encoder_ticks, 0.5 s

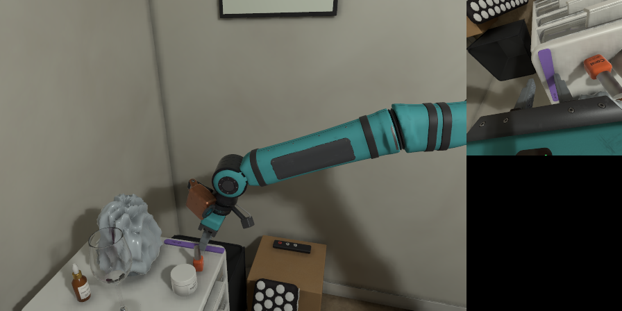R joints -50 24 87 -2 47 6, 642 686 18, 26 27 -93, -71 71 0, 38. Camera -81 956 632, 81 -41 -43, -47 -88 -4
1478,2322,3033,2023,2585,2119,38

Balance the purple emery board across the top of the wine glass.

1470,2313,3043,2015,2586,2131,38
